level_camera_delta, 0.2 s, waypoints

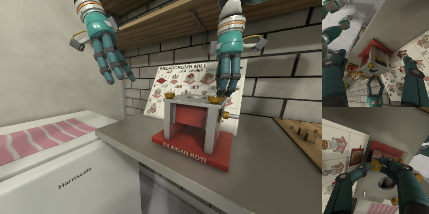R 181 30 318, 1 100 0, -21 0 -98, 15, tips 0 -17 145, 12 14 146, -12 16 146. L -98 -10 304, 42 91 0, -1 0 100, 126, tips 0 75 146, 12 -74 146, -12 -74 147. Base. Head -20 14. Camera 186, 0 24 97, 100 0 0

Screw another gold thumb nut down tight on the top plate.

R499498499500526501485t500529484i500478490m500479491 L500500500t500500500i500500500m500500500 B500500500
